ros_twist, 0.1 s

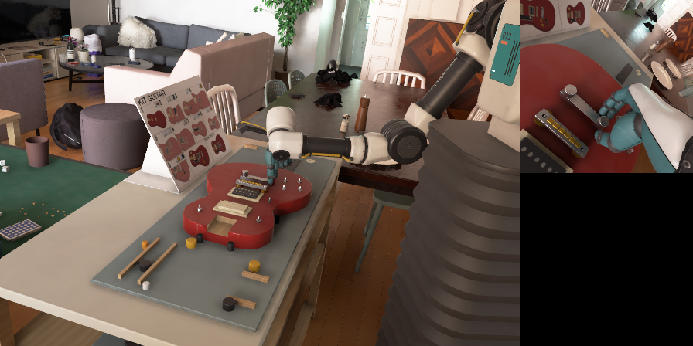R 470 -327 78, 0 0 -100, -17 -99 0, 27, tips 14 26 124, 23 67 125, 6 68 126, -10 41 66, -22 39 59. Base. Camera 607 864 604, -8 -91 -40, -100 5 9

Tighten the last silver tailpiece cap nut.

twist: {linear: {x: 0.000, y: 0.000, z: 0.006}, angular: {x: -0.03, y: 0.02, z: 0.32}}
gripper: {position: 0.027}
thumb: {thumb_x: 0.000, thumb_y: 0.000, thumb_z: 0.000}
index: {index_x: 0.000, index_y: 0.000, index_z: 0.000}
middle: {middle_x: 0.000, middle_y: 0.000, middle_z: 0.000}
ring: {ring_x: 0.000, ring_y: 0.000, ring_z: 0.000}
little: {little_x: 0.000, little_y: 0.000, little_z: 0.000}
cmd_vel: {linear: {x: 0.000, y: 0.000}, angular: {z: 0.00}}
